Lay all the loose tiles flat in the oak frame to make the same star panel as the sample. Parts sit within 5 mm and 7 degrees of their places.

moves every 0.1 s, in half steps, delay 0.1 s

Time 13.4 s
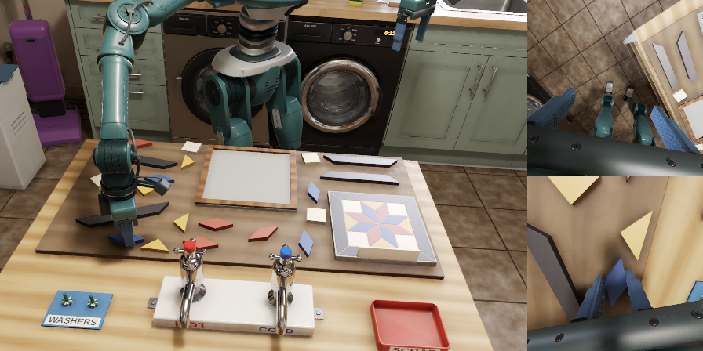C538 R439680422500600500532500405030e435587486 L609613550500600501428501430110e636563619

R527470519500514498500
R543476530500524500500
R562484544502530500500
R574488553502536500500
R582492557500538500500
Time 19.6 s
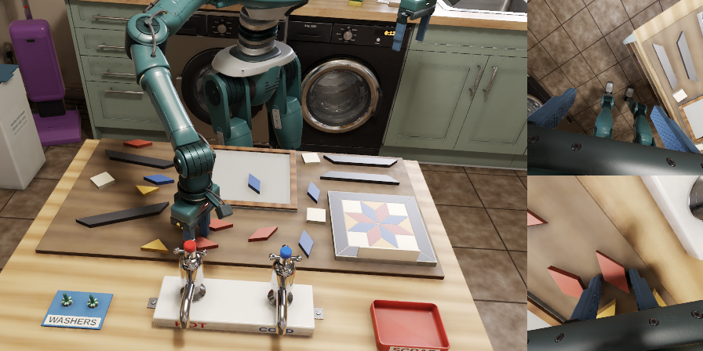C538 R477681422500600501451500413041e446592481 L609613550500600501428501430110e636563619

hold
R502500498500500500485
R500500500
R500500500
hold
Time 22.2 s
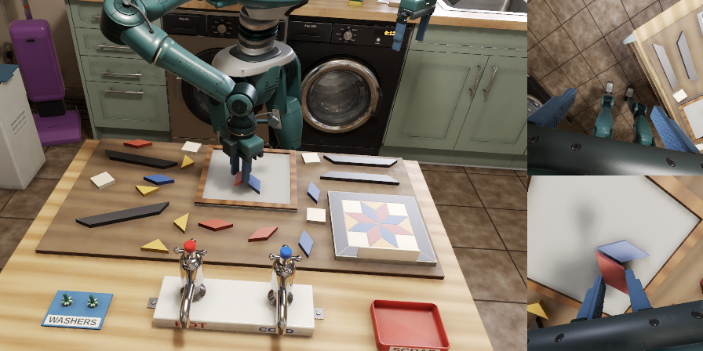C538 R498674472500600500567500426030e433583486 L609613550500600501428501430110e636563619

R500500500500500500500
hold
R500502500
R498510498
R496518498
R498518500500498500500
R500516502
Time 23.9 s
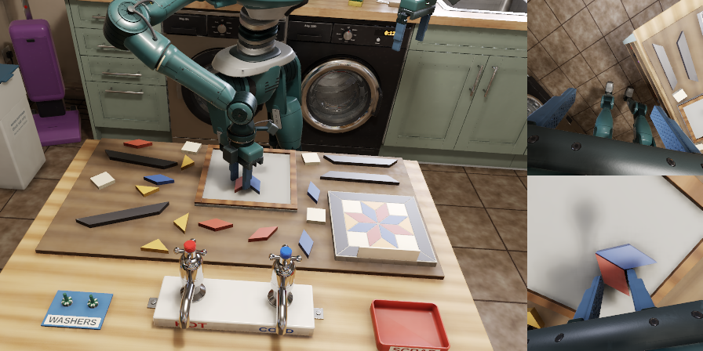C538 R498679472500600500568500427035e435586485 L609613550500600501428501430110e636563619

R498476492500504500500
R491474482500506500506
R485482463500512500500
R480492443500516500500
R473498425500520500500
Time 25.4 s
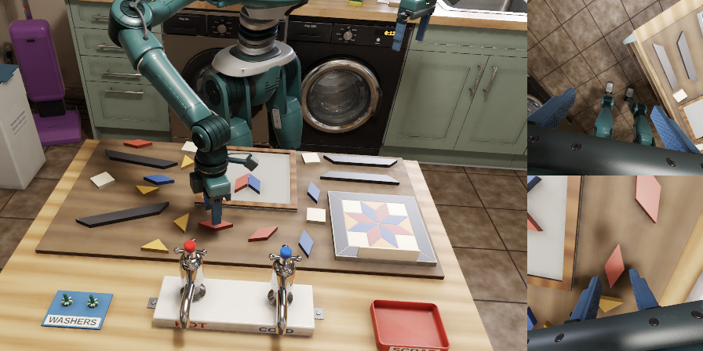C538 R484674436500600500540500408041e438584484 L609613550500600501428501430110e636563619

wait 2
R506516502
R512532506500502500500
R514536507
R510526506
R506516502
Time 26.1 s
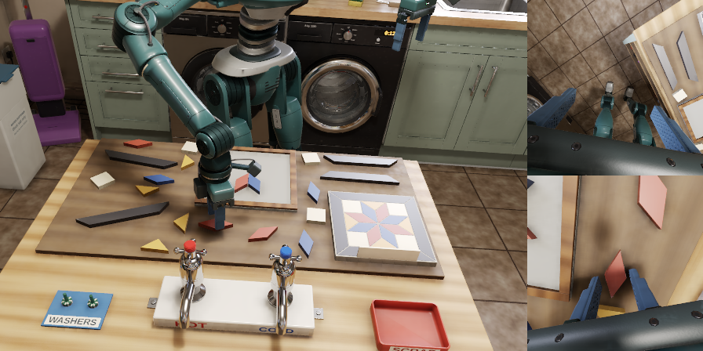C538 R486679437500600501539501408041e440587483 L609613550500600501428501430110e636563619

R502508500
R500504500
hold
R500500500500500500485
hold
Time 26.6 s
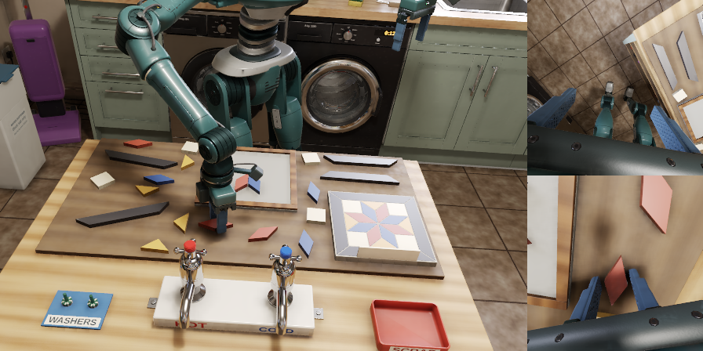C538 R486682437500600500539500408041e441588483 L609613550500600501428501430110e636563619

hold
hold
R500496500
R500490500
R502480504
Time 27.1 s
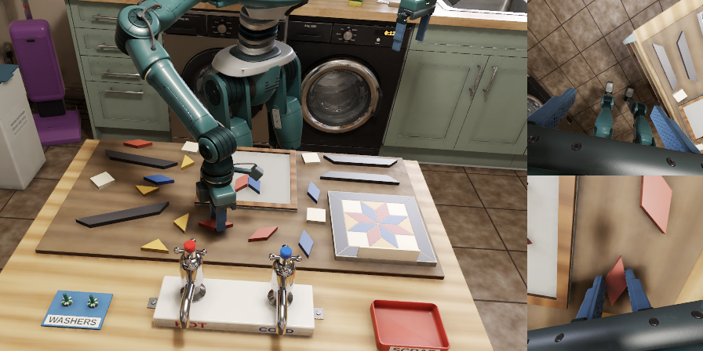C538 R486681437500600500539500408030e441588483 L609613550500600501428501430110e636563619

R508472512500504500500
R517470525500508500500
R530474541500514500500
R540482559500518500500
R551488572500522500500
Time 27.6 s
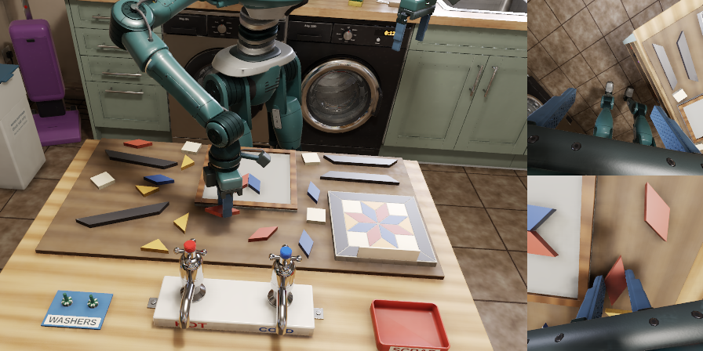C538 R491675444500600500532500405030e438585483 L609613550500600501428501430110e636563619

R555494580502524500500
R557496584502524500500
R557498584500524500500
R557498584500524500500
R553500578500522498500
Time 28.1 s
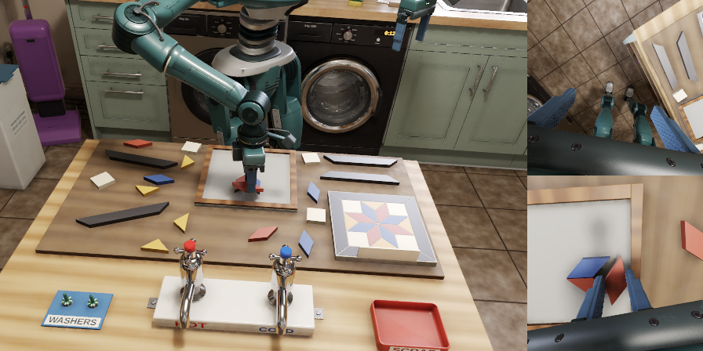C538 R505673465499600500512500401030e440587483 L609613550500600501428501430110e636563619

R545502566502522498500e526516491
R534504551502518500500e524512491
R523502533500512500500
R513502518500506500500
R504502508
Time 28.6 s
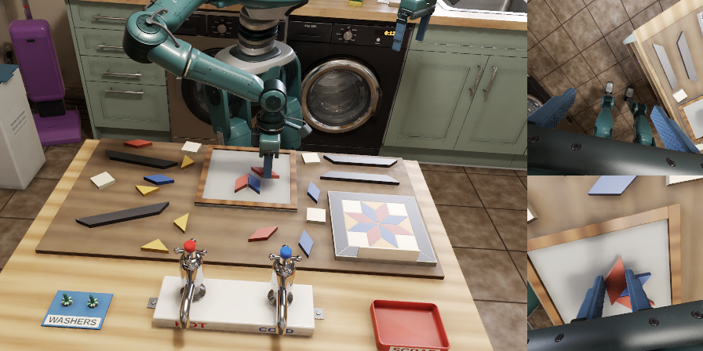C538 R515674478500600500496500400030e445591481 L609613550500600501428501430110e636563619

hold
hold
hold
R498508500
R496518500500500502500
R498520500
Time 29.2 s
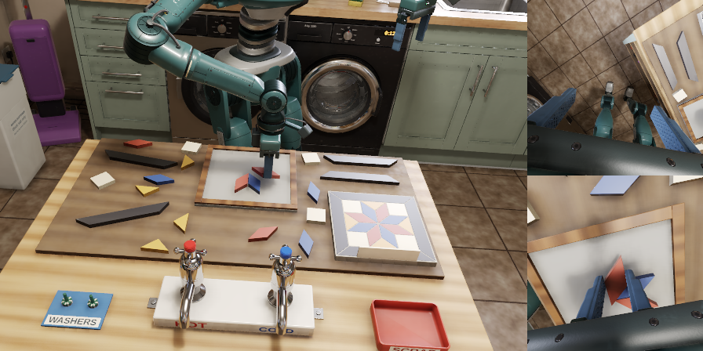C538 R515675479500600500496500400030e446591481 L609613550500600501428501430110e636563619

R498514498
R498512498
R496514500
R498510500
R500504500500500500510
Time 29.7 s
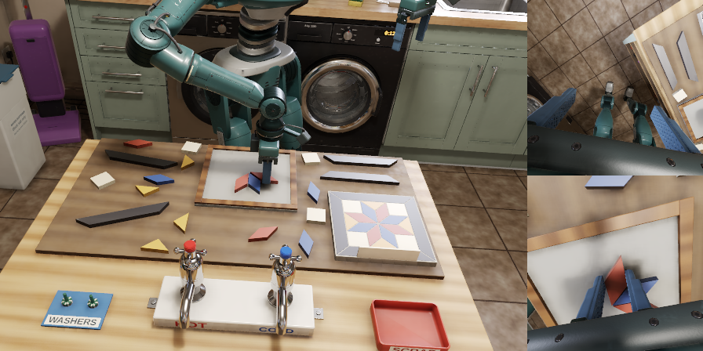C538 R514679479499600500496500400030e447593481 L609613550500600501428501430110e636563619

R500500500498500500505
hold
R500500500500500500500
R500500500
R500494500
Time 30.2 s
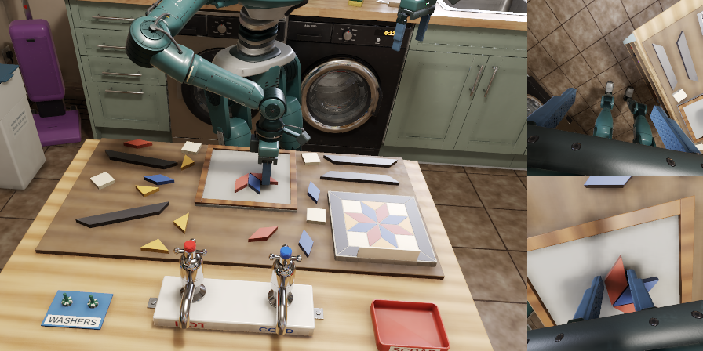C538 R514679479499600500496500400035e447593481 L609613550500600501428501430110e636563619

R500486498
R504476490500506500500
R509474480500514500506
R516482459500528500500
R526492439500540500500
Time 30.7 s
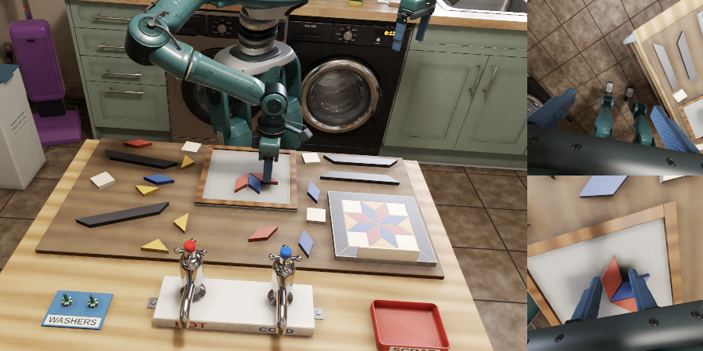C538 R515675476499600500489500401041e446592481 L609613550500600501428501430110e636563619

R535498417500550500500
R538502404500556500500
R540500398498558500500
R540500398498558500500
R542500398498556500500
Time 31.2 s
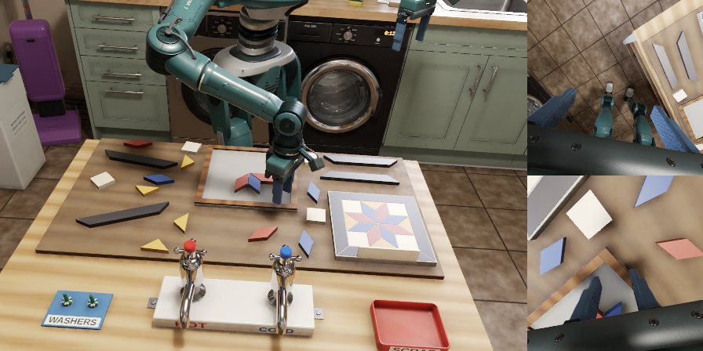C538 R524674453499600500445500417041e457595478 L609613550500600501428501430110e636563619

R540500400498556500500
R535500413498552500500
R529500425498546500500
R522500447498534500500
R513500467498522502500
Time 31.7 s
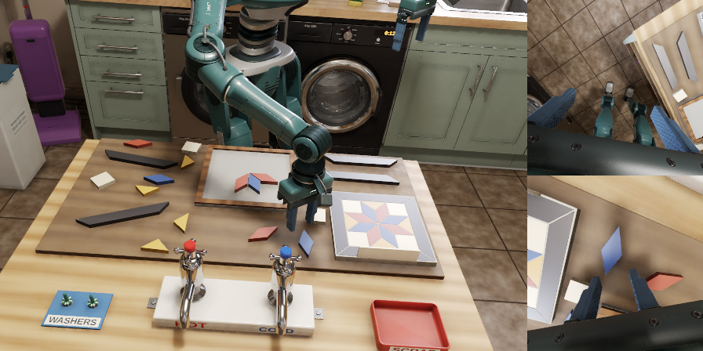C538 R533675432500600501415500447041e477599477 L609613550500600501428501430110e636563619

R505500484
R502500494498502500500
hold
hold
R502516498
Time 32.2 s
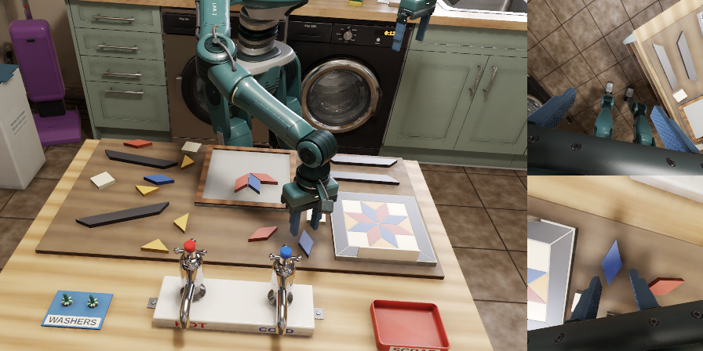C538 R535675428499600500410500456041e483599477 L609613550500600501428501430110e636563619

R506532496
R508536496500502498500
R504528496
R502516496500500500500
R502508498
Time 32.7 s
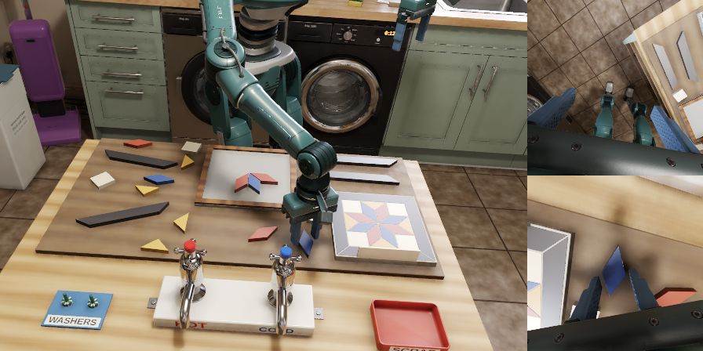C538 R536681427500600501410500457041e488601479 L609613550500600501428501430110e636563619

hold
R500500500500500500485
hold
hold
hold
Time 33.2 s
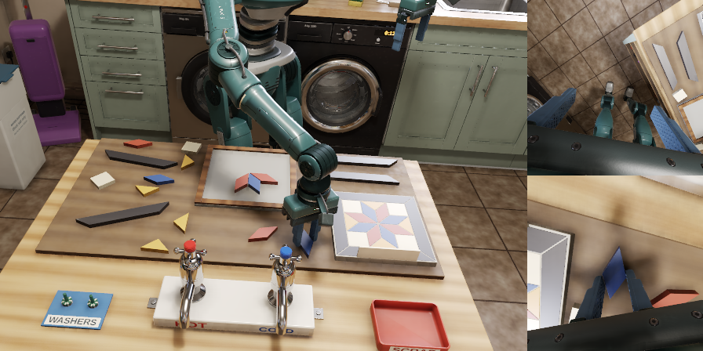C538 R536682426500600501410500457031e489602479 L609613550500600501428501430110e636563619

hold
R500494500
R500486502
R496474508500506500500
R491470520500514500500
R486474541500528500500
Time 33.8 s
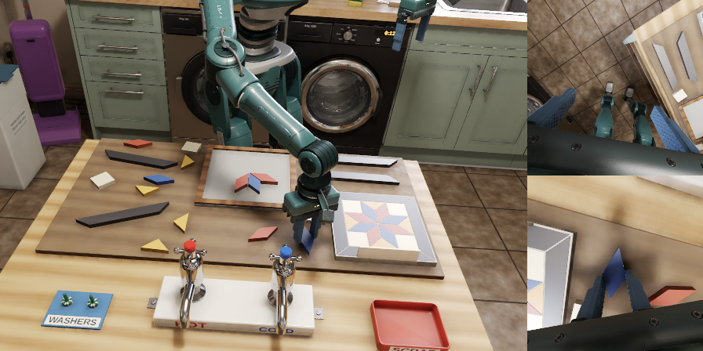C538 R536679427500600501409500458030e487601478 L609613550500600501428501430110e636563619

R478482563502540500500
R471486585502550498500
R468490599502554498500e410486503
R466494603502556500500
R466496603502558500500
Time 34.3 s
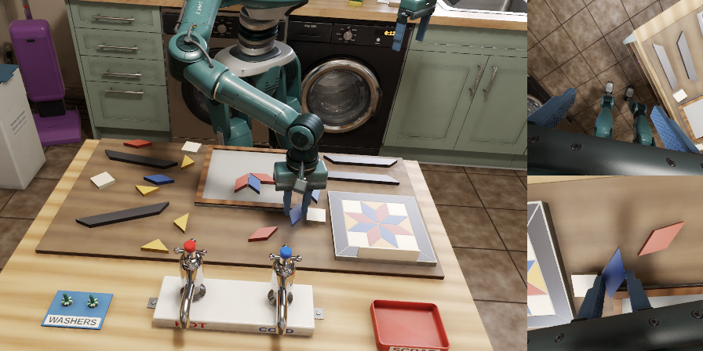C538 R530674444500600500400500493030e466598477 L609613550500600501428501430110e636563619

R464500605502558500500
R464500605502558500500
R464500605502558502500
R466500601502558502500
R469502591502554500500
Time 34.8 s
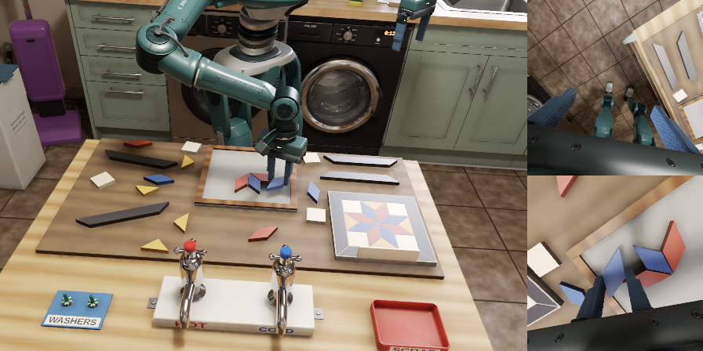C538 R521673471500600500410500543030e450596481 L609613550500600501428501430110e636563619

R475504575502548500500
R482504553502534500500
R489502532502522500500
R497500514
hold
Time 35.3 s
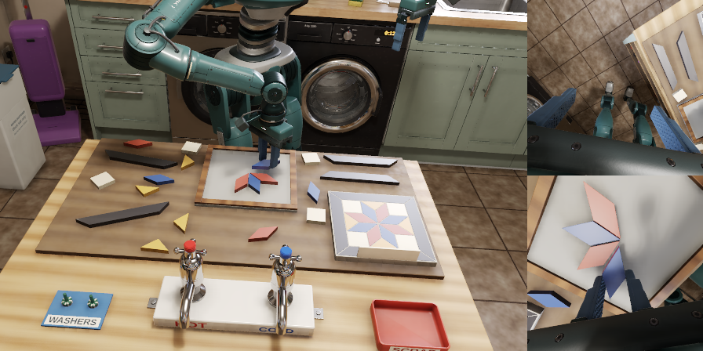C538 R515674489500600501431500572030e444596484 L609613550500600501428501430110e636563619

hold
hold
R498510498
R498518496498500502500
R498520496
R498516498
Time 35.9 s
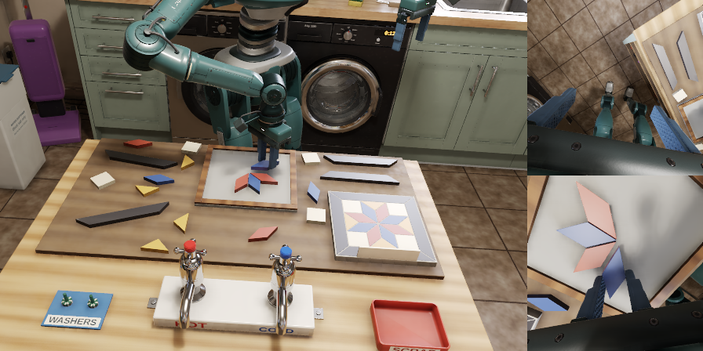C538 R514676489500600501432499573030e444597484 L609613550500600501428501430110e636563619

R498514498
R498514498
R498510498
R498506500500500500510
R500500500500500500505
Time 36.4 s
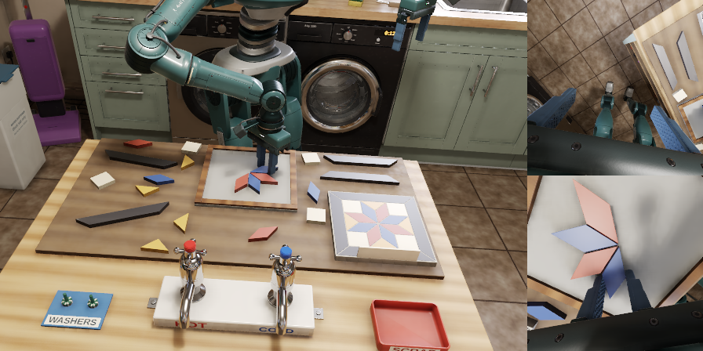C538 R514679488499600500432499573030e445598484 L609613550500600501428501430110e636563619

hold
hold
hold
R500494500
R500486498
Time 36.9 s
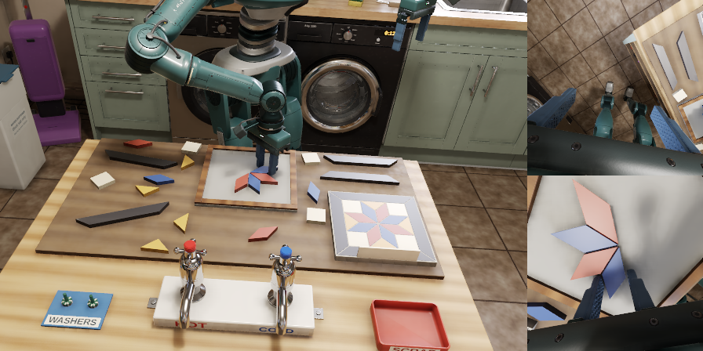C538 R514679488499600500432499573035e445598484 L609613550500600501428501430110e636563619

R500478490500498500500
R499474478500496500506
R500482456500494500500
R501492432500492500500e506484492
R503498412500490500500
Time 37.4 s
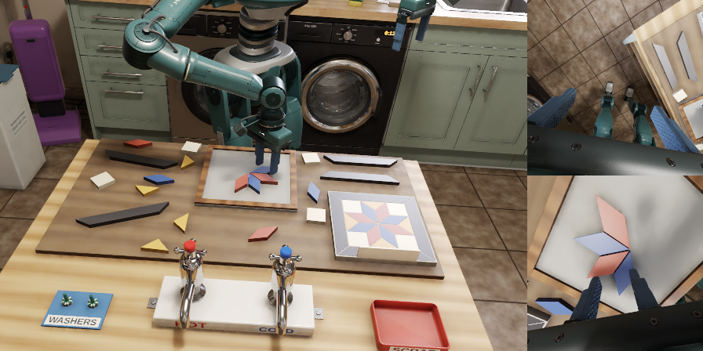C538 R514674481499600500430499571041e444595484 L609613550500600501428501430110e636563619

R502500400498490500500
R500500394498488500500
R500500392500488500500
R502500392500488500500
R502500394498488500500
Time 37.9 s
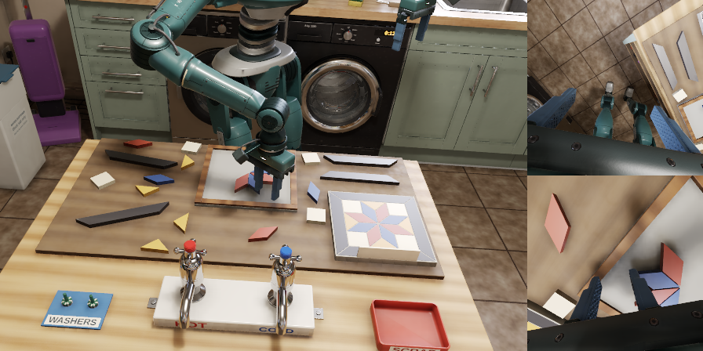C538 R514674455499600501423499564041e448594481 L609613550500600501428501430110e636563619

R500498406498488500500
R501498422498490500500
R500500446500492500500
R501500466
R499500484
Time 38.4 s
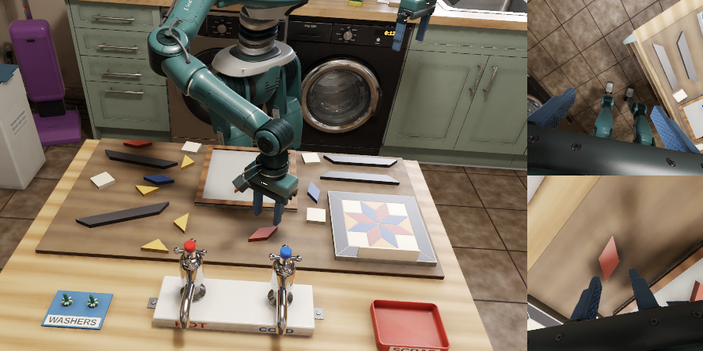C538 R514674435499600501418499557041e458597478 L609613550500600501428501430110e636563619

R500500496498500500500
hold
hold
R498518496
R496532492
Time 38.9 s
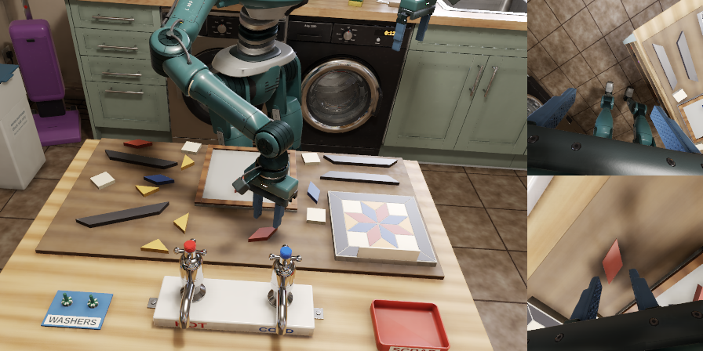C538 R514674434500600500418500557041e459597478 L609613550500600501428501430110e636563619

R496536492
R496528494
R498518498
R500508498
hold
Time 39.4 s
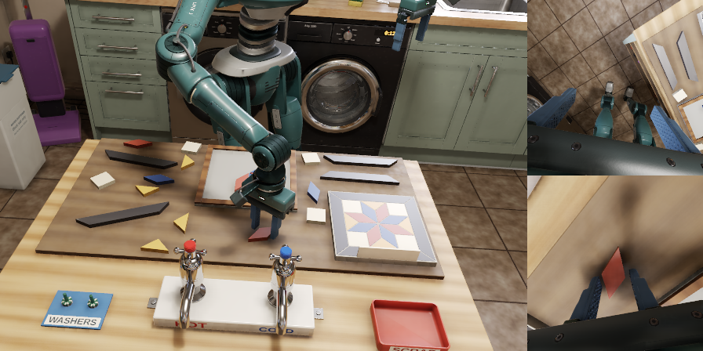C538 R513681432500600500418499557041e462600479 L609613550500600501428501430110e636563619

R500500500
R500500502500500500485
hold
R500500500
hold
hold
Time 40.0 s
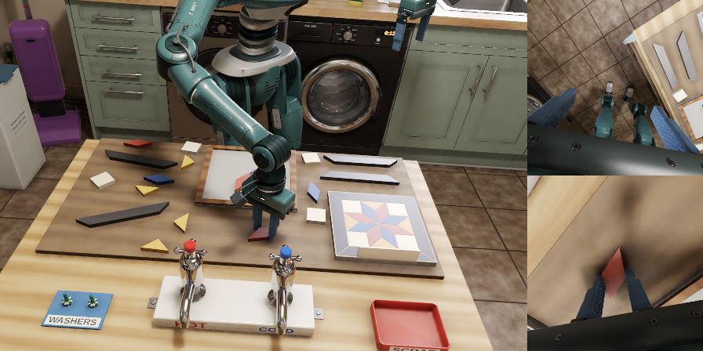C538 R513682432499600500418499557030e462600479 L609613550500600501428501430110e636563619

R500494500
R500486502
R498474508500498500500
R497468520500494500500
R496472542500488498500
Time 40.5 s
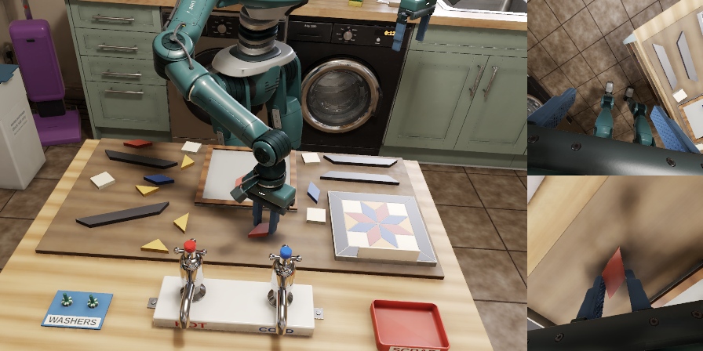C538 R513678433499600500417499556030e460599479 L609613550500600501428501430110e636563619

R494480564502482500500
R491488584502478500500
R492492596502476500500
R490494604502476500500
R490496604502474500500
